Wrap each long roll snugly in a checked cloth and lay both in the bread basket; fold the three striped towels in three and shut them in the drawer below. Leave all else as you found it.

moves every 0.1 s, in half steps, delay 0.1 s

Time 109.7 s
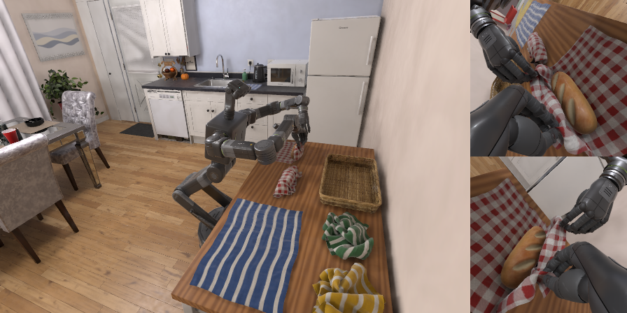C528 R583674604523597490539501592000t516556621i521568626m504565624r488562622l473565609e525638519 L599674645523597490538501592000t515461623i522450626m504452625r488453621l472451609e560654731

R459520515497500493500 L458520514497502493500
R461522515497500493500 L461522515497502493500
R464528513497500493500 L464528513497500493500
R466532512497500493500 L468532512497500493500
R472534510 L472532510
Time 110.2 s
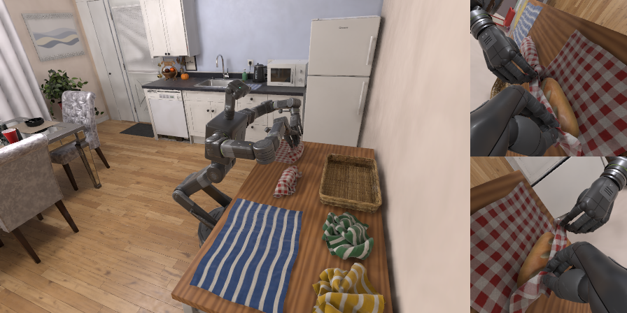C528 R574680608529595487539501592000t516556621i521568626m504565624r488562622l473565609e525638518 L590680648529595487538501592000t515461623i522450626m504452625r488453621l472451609e549654740

R475530508 L477530508499500498500
R483524505499500498500 L483524505
R486518504 L486518504
R492510501 L492510501
L496502500
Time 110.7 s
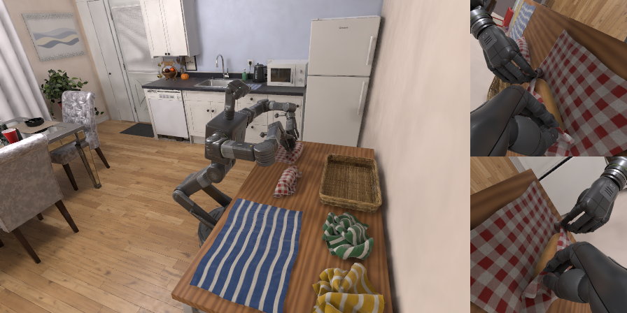C528 R570687609531594486539501592000t516556621i521568626m504565624r488562622l473565609e525641518 L586687650531594486538501592000t515461623i522450626m504452625r488453621l472451609e544653743

hold
R497498499 L497498499499500498500
L497498499
hold
hold
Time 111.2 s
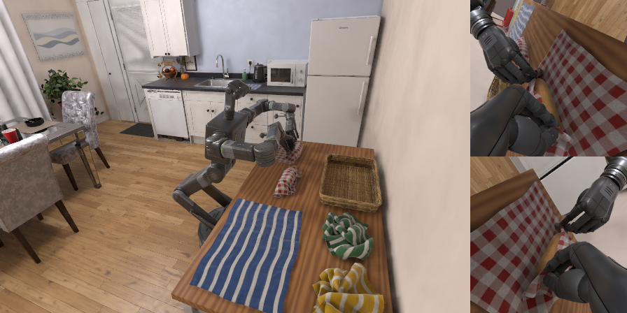C528 R570687609531594486539501592000t516556621i521568626m504565624r488562622l473565609e525641518 L586687650531594486538501592000t515461623i522450626m504452625r488453621l472451609e544653743

R496498495t501503499i500492498m501500500r500502500l500501500 L498498501t501490497i499508497m500501499r500497501l499498501
R495498493t500485503i500500499m500506500r500508500l499508501 L500498504t500504500i500493501m500488501r500490501l497488502
R492498492t500469504i500509500m500513501r500511500l500514500 L498498505t500520502i500477501m500475502r498473502l498475502
R492496492502500499500t499459503i500513500m500514501r500515500l500514500 L496498506t500526502i500475500m500471501r499470501l500474500
R492496492r500512500l500511499 L496496506i499481499m500481499r501480499
R493496494m500504500 L498496505i499488499m500490499r501490498l502491499
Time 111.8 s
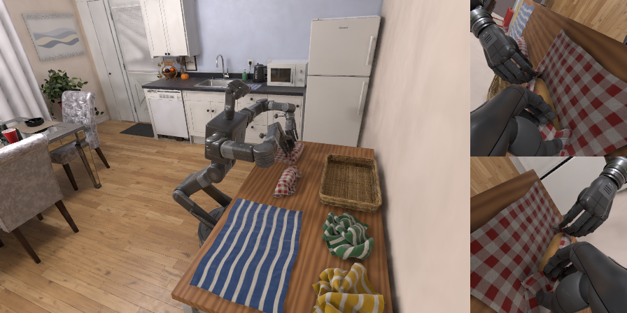C528 R569687608532594487539500592045t515519625i521579625m504579625r487578622l473580610e524641516 L585687652531594486538501592043t515483625i522426626m504424626r487423623l471423611e542652744

R493496494501500502500 L497496503501500502500m500496499l502494499
R494496496 L495496504
R494494496501500502500 L495496504501500502500r500499500
R492494497 L495494504501500502500
R491492495501500502500 L495492504501500502500
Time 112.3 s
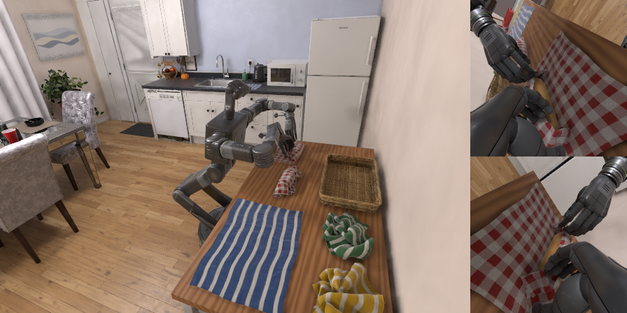C528 R568686607530594487539500592052t515513625i521580625m504580625r487581622l472583609e523641516 L585687653530594486538501592052t515487625i521420626m504420625r487419622l473418610e542652744

R491492495 L495492504501500502500
R492492497501500502500 L495492504501500502500
R492492497501500502500 L495492504501500502500
hold
hold
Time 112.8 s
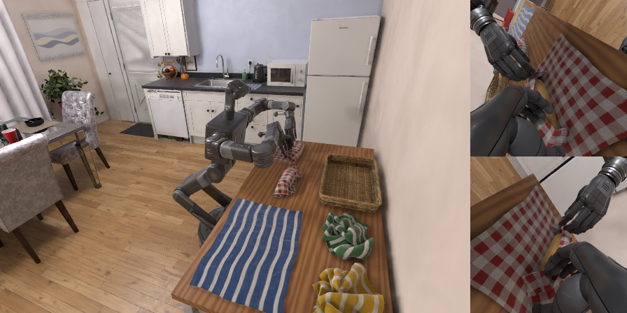C528 R566685607529595488539500592052t515513625i521580625m504580625r487581622l472583609e522641515 L584685654528595487538502592052t515487625i521420626m504420625r487419622l473417610e541652745

hold
R483488507503500507500 L486486504505500507500
R469480513506500515500 L474476511506500515500
R455478521509500520500e502486506 L460474517509500520500
R445486524509500522500e502490506 L451484523509500522500
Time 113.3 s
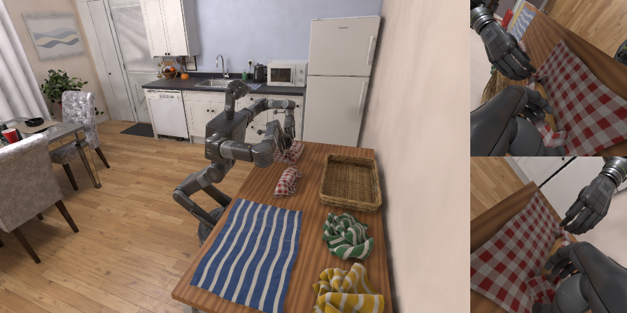C528 R561682609521597491539500592052t515513625i521580625m504580625r487581622l472583609e522639515 L580682656520597490538501592052t515487625i521420626m504420625r487419622l473417610e541651745

R442500527509500522500e506498508 L447498523509500522500
R444516526509500520500 L447514523509500520500
R449530524508500518500 L448530522508500518500
R457538521506500515500 L454538520507500517500
R465538515505500513500 L461538515505500513500
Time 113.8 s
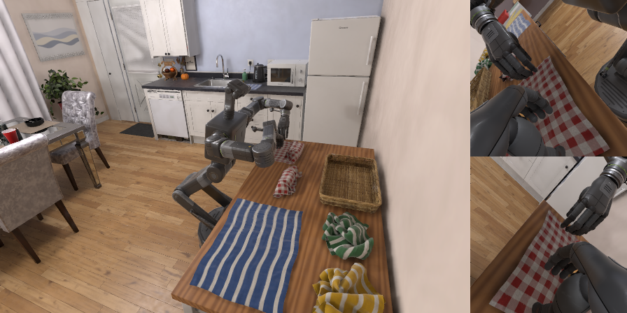C528 R548687616504600498539501592052t515513625i521580625m504580625r487581622l472583609e524642517 L567687663504600497538501592052t515487625i521420626m504420625r487419622l473417610e535649748

R474532511504500509500 L470532511504502509500
R484520504 L481520506
L492506501501500502500
R497500499
hold
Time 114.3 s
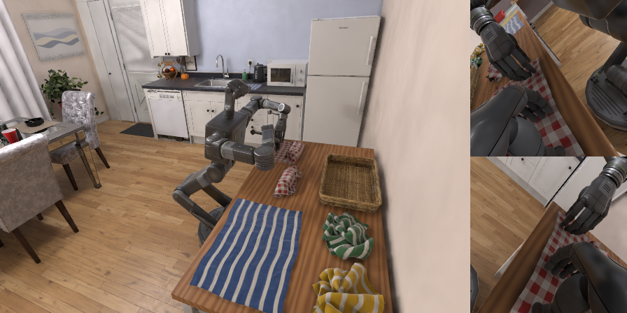C528 R544692617500600499539501592052t515513625i521580625m504580625r487581622l472583609e525646517 L563692664500600499538501592052t515487625i521420626m504420625r487419622l473417610e532648749

hold
R497506499 L497506499
R497514499 L498514501
R496518500 L498518501
R496518502 L498518501
R498518501 L498518501
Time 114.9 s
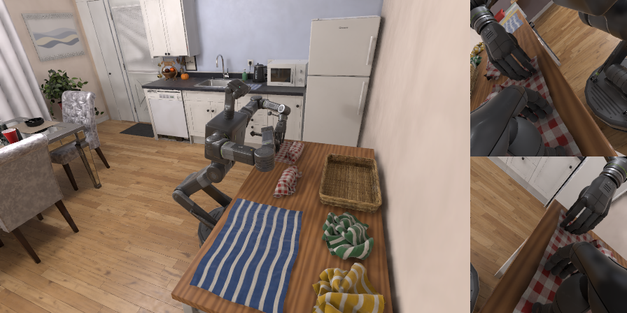C528 R544695618500600499539501592052t515513625i521580625m504580625r487581622l472583609e525648517 L563695664499600499538501592052t515487625i521420626m504420625r487419622l473417610e532648749

R498518501 L498516501
L497510499
R497510499
hold
Rt501501500m500501501 Lt501499500
hold
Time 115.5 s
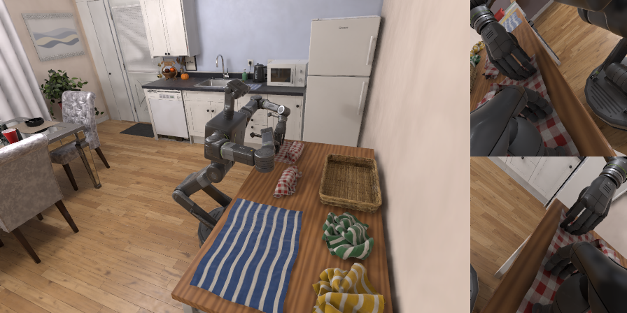C528 R544696618501600499539500592052t514512624i521580625m504579625r487581622l472583609e525649518 L563696665500600499538501592053t515487624i520420626m504420625r487419622l473417610e532647749

Rt501506500i500495501m500496501r500495500l500494500 Lt501495500i501505500m500505500r500505500l500503500
Ri500495500
R499510498m500495500r500495500l500495500 Lm500505500r500505500l500503500
Rt501505500i500494500m500495500r500495500l500495500 Li500505500m500505500r500505500l500503500
Rm500495500r500494500l500495500 Lm500505500r500505500l500503500
Rm500495500r500494500l500495500 Lt500495500m500505500r500505500l500503500
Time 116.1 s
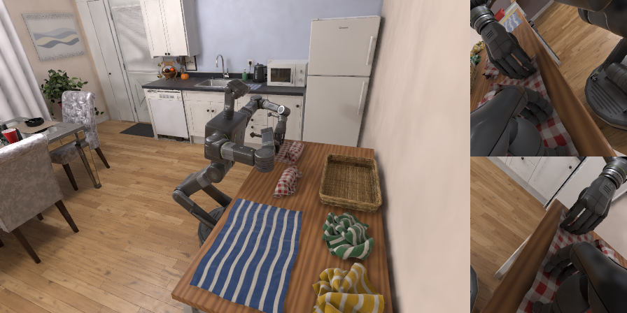C528 R544696618501600500539500592044t515516625i521577626m504574626r487573622l472574609e526649518 L563696665500600499538501592047t514487624i521421626m504428625r487427622l472422610e532647749

Rt500505500i500494500m500494500r500494500l500495500 Lt501494500i500501500m500505500r500505500l500503500
Rt500505500i500493500m500495500r500494500l500495500 Lm500505500r500505500l500504500
Rt500506500m500495500r500494500l500495500 Lm500505500r500505500
Rt500506500i500492499m500495500r500494500l500495500 Lt501494500i500501500m500505500r500505500l500504500
Rt501506500i500491499m500495500r500494500l500495500 Lt501493500i500501500m500505500r500505500l500504500
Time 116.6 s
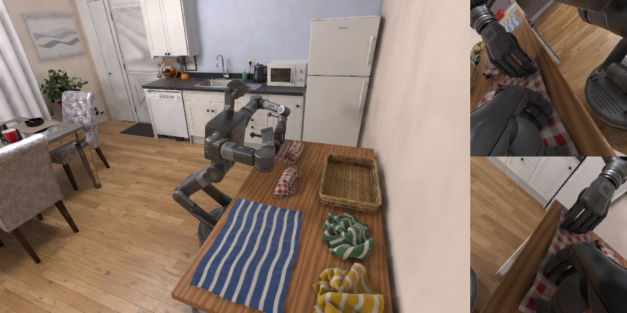C528 R544696619501600500539499592035t514521625i521576626m504566625r487564622l472567609e525649518 L563696665500600499538501592043t514486625i521420626m504435625r487435622l472427610e532647749

Rt501506500m500495500r500494500l500495500 Li500501500m500505500r500505500l500504500
Rt501507500i500496499m500494500r500494500l500495500 Lt501493500m500505500r500505500l500505500
Rt501507500m500494500r500494500l500495500 Lt501492500i501500500m500505500r500505500l500505500
Rt500508499m500494499r500494499l500495500 Lm500505500r500505500l500506500
Rt500503499i500498499m500494499r500494499l500495500 Lt501491500m500505500r500505500l500506500
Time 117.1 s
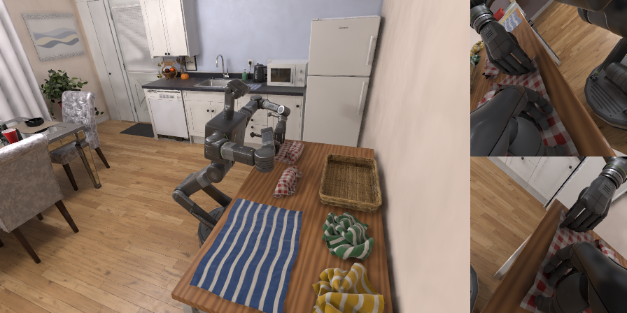C528 R544696618501600499539500592027t514525625i521575626m504557625r487554622l472559609e525649518 L563696665500600499538501592040t514485625i521418626m504443625r487443622l472435610e532647749

Rm500495500r500494500l500495500 Lt501490499i500501500m500505500r500505500l500506500
Rt501500500i500499500m500496501r500495500l500495500 Lm500505500r500505500l500506500
Ri501500500m500496500l500495500 Lt501489499i499500500m500505500r500505500l501506500
Rm500495500r500498500l500495500 Lm500505500r500506500l501506500
Rm500494500 Lt501492500m500505500l500506499
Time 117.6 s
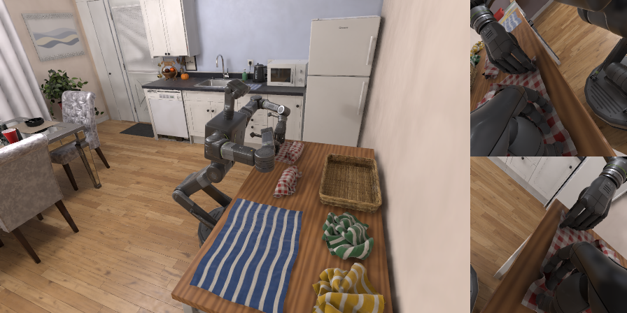C528 R544696618501600499539500592022t515526624i521576625m504551626r487547622l472551609e525649518 L563696665500600499538501592031t514480625i521418625m504450626r487450622l473445610e532647749

Rt501508499i500496500m500499499r500510500l500509500 Lt501492500m501500500l500506499
R498510496501500502500t502515497i499492499m500497498l500509500 Lt501492500m500499500
Rt502521494i499490498m501496497r500508500 Lt500491500
Ri499490498r500502500 Lt500490500
Ri500491499m500497499r500499500l500499500 Lt500490499
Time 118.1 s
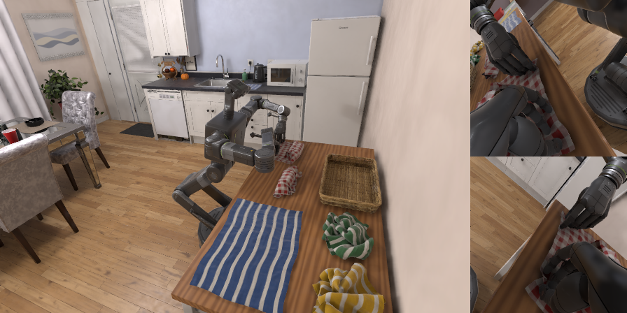C528 R544697619500600501539499592000t517544620i521569624m505547624r487557622l472559609e525650518 L563696665501600500538500592026t515475626i520418626m504449626r487453622l472451609e532647749

Rt500504499 Lt500488499
Rm500497500 Lt501487499
Rt500502500i500496500r500498500l500498500
Rt500502499m500497499l500498500 Lt501485498
Rt499503499i500496499m500497499r500497500l500498500 Lt501484498
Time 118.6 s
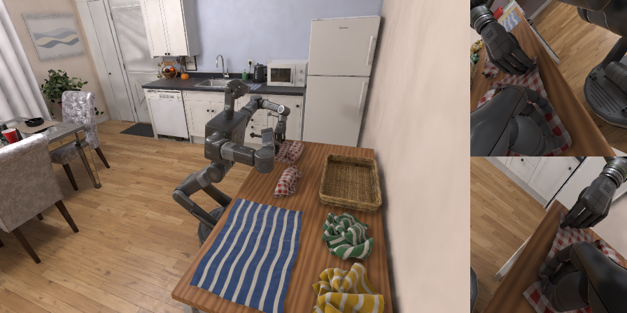C528 R544697619500600501539499592000t517547619i521564624m504544624r487554622l472556609e525650517 L563696665501600500538500593021t514470626i520418626m504450626r487453622l472451609e532647749

Ri500496499l500498500 Lt500486498
Lt501487498
Rt500503500r500499500 Lt501488498
Rl500499500 Lt501489497i500503500m501503499r500487500l500489501
Lt502485494i500507499m501505498l500487500
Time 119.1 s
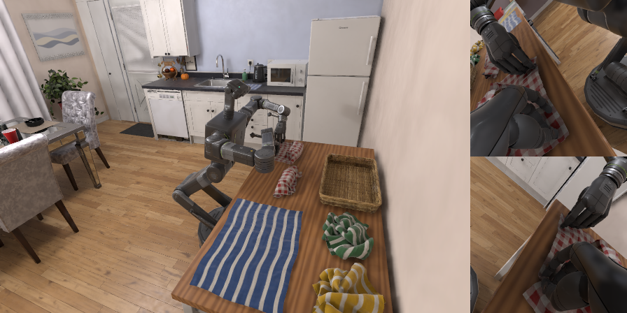C528 R544697618500600501539499592000t517549620i521563623m504543623r487552622l473554609e525650517 L563696665501600499538500592009t514458625i520418626m504450626r487451622l472448609e532647749

Rt500503499i500497500r500499500l500499500 Lt502481492i500510499m501506497l500490500
Lm500506497
Rt500503499r500499500l500499500
Ri500496499 L500508500t499496498
R499508498 Lr500501500
